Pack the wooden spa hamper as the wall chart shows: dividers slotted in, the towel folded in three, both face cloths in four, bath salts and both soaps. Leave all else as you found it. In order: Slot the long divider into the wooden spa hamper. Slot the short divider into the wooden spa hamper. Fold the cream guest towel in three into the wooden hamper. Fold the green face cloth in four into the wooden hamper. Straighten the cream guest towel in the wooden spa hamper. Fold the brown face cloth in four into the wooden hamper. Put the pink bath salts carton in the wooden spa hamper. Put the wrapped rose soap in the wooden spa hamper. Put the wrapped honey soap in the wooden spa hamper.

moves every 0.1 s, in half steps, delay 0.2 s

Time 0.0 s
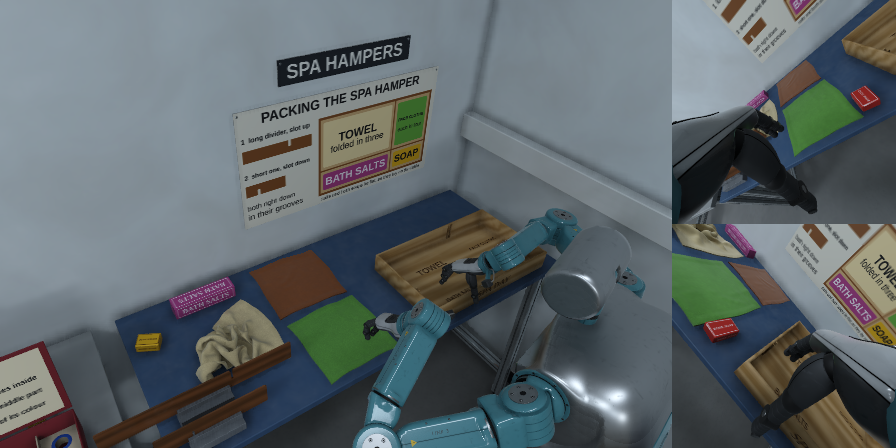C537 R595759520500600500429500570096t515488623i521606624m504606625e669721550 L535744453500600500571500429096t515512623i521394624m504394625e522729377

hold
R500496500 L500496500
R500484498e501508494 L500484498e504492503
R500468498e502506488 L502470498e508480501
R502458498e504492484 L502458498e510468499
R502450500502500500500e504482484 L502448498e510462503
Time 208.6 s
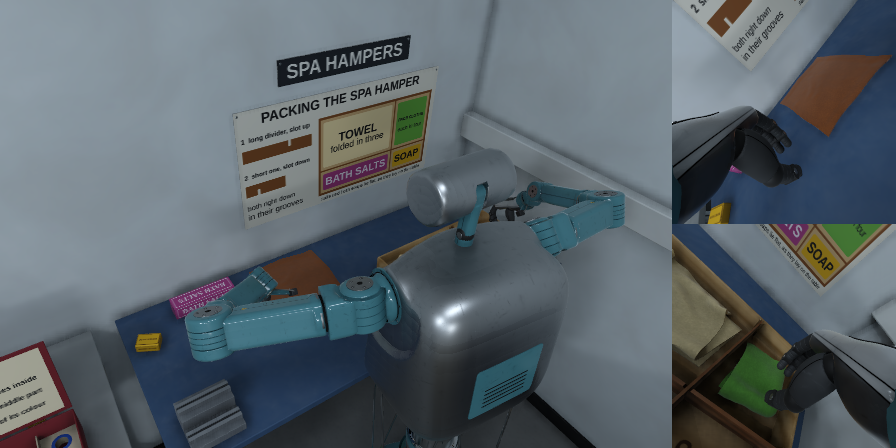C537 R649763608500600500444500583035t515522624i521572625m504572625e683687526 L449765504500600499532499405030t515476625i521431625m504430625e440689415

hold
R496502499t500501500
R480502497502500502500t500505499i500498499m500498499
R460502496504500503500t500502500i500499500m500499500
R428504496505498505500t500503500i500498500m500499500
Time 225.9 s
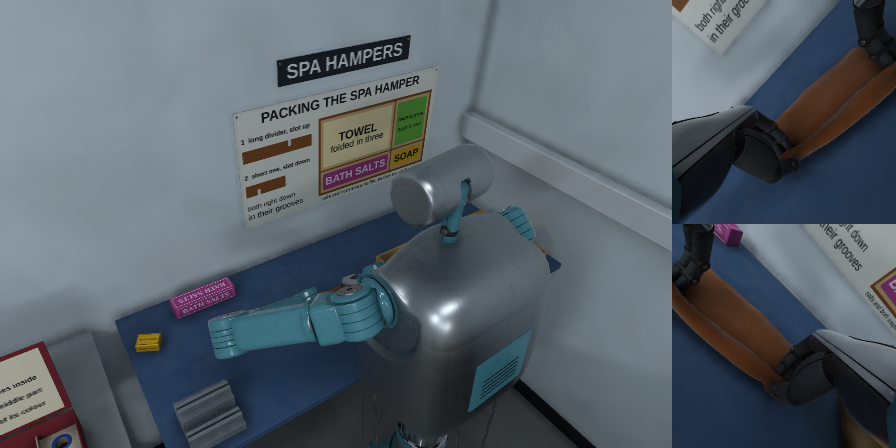C537 R515789534501600499449501586024t516528624i521567626m504567625e595736543 L474789510500600500551500414024t516472624i521433625m504432625e444713435

hold
hold
R500498500
L500498500
R500494500 L500494500
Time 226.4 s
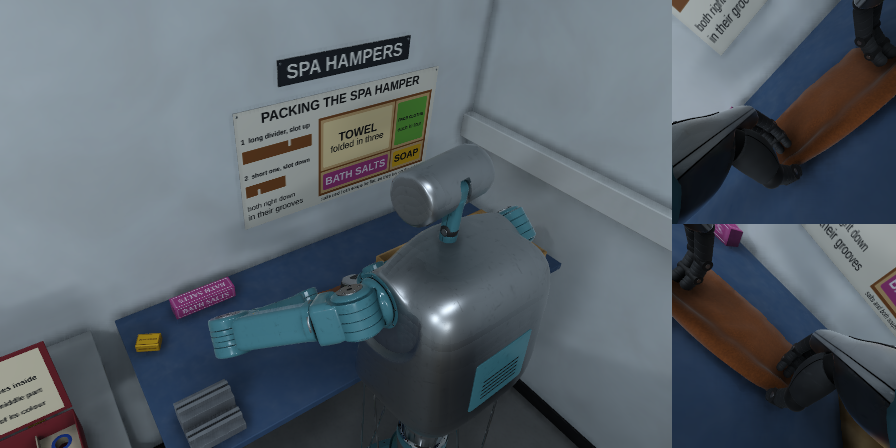C537 R515789534501600499449501586030t516524624i521569625m504569626e595736543 L474789510500600500551500414030t515476624i521431625m504431625e444713435

R500490500 L500490500
R500478500500498500500 L500476498
R496470499500492500500 L497460495
R488470500500480500500 L491438489500502500500e482462483
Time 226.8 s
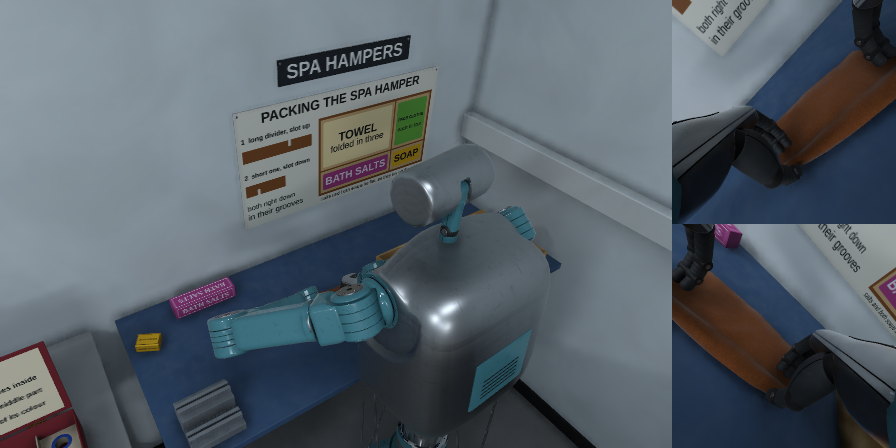C537 R515787534501600499449501586030t516524624i521569625m504569626e595736544 L474786510500600500551500414030t515476624i521431625m504431625e443712434

R478476497500464500500t500497500i500502500m500503500 L487418480500506500500e476446470
R470486496500446500500t500492500i500507500m500507500 L482402467498510500500e474436454
R462496495500432502500e503462535 L479392461498512500500e478432438
R458502494500426502500e497456534 L478388458500512500500e483430431
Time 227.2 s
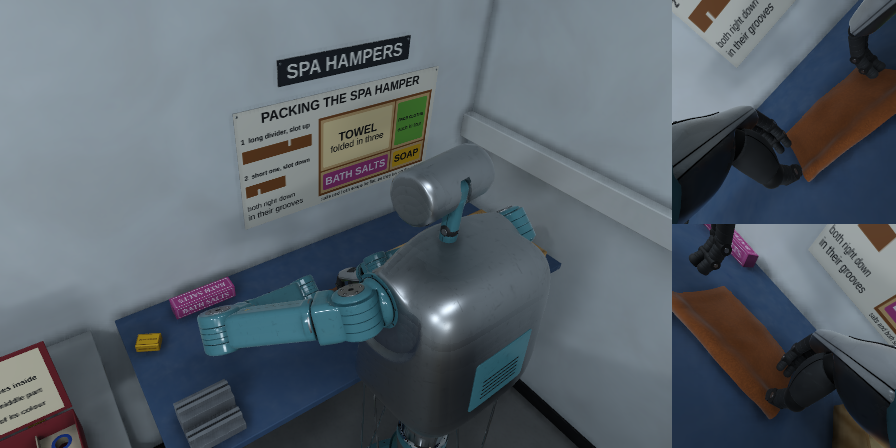C537 R511782533501600499429501570036t515521624i521572625m504573626e595731549 L472770506500600500547500412030t515476624i521431625m504431625e439702428

R458502494498424500500 L478386456500512500500
R458504494498424500500 L478386456498512500500
R458504494498424502500 L478386458498512500500
R458502494498424502500 L478388458500514498500
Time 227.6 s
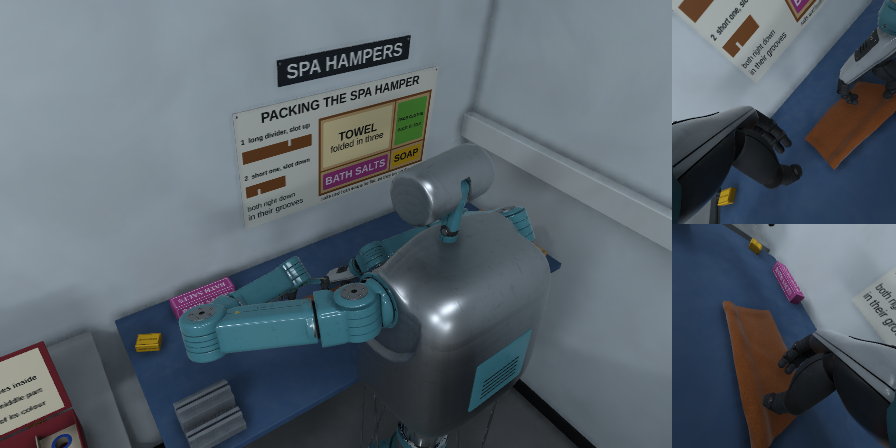C537 R502782532501600500403501522045t515517624i521576625m504576626e592722555 L467746496500600500539500408030t515476624i521431625m504431625e437688412

R458502494498426502500 L478388456500514498500
R460504496500432502500 L478394458498512500500
R462508499500440502500 L481406465498510500500
R474516498500456502500 L485434476
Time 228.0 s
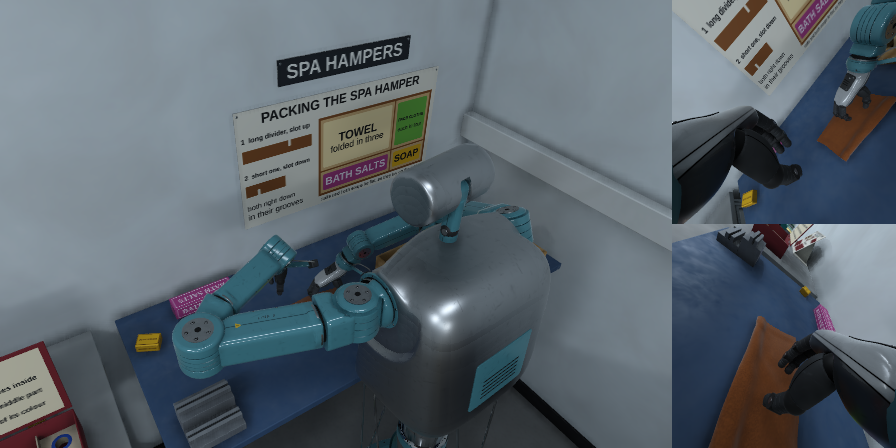C537 R494783531501600500405501469045t515517624i521576625m504576626e582712557 L462722487500600500530500405030t515476624i521431625m504431625e440679397

R484524496498474502500 L492462487500504500500
R494524497500488500500 L497484495
R500516500 L498494500
R500508500
